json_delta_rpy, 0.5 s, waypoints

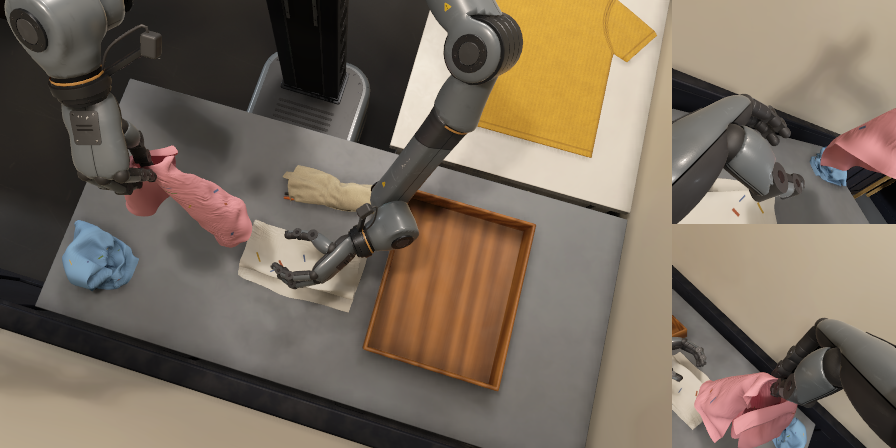R 602 31 505, -2 10 -99, 97 25 1, 0, tips 17 35 125, 24 51 125, 6 50 126, -13 48 121. L 615 211 203, 0 -96 -29, -100 0 1, 50, tips 17 -13 123, 27 -80 124, 6 -80 124, -16 -80 121. Base. Camera 721 349 1165, -19 -6 -98, -30 95 0

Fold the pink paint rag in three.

{"right": {"position": {"x": -0.5, "y": 0.0, "z": 0.7}, "thumb": {"thumb_x": 3.3, "thumb_y": 29.8, "thumb_z": -12.8}, "index": {"index_x": -1.9, "index_y": -17.6, "index_z": -7.5}, "middle": {"middle_x": 0.0, "middle_y": -10.7, "middle_z": -6.0}, "ring": {"ring_x": -0.5, "ring_y": 0.6, "ring_z": 0.0}}, "left": {"position": {"x": 36.8, "y": -50.1, "z": -20.7}, "rotation": {"roll": -13.9, "pitch": -0.3, "yaw": -4.2}, "grip": 0.53, "thumb": {"thumb_x": 0.1, "thumb_y": 0.3, "thumb_z": 0.0}, "index": {"index_x": -0.3, "index_y": -0.2, "index_z": 0.0}, "middle": {"middle_x": 0.0, "middle_y": -0.1, "middle_z": 0.0}, "ring": {"ring_x": 0.2, "ring_y": -0.2, "ring_z": 0.0}}, "base": {"forward": 0.2, "left": 0.0, "turn_left": 0.0}}
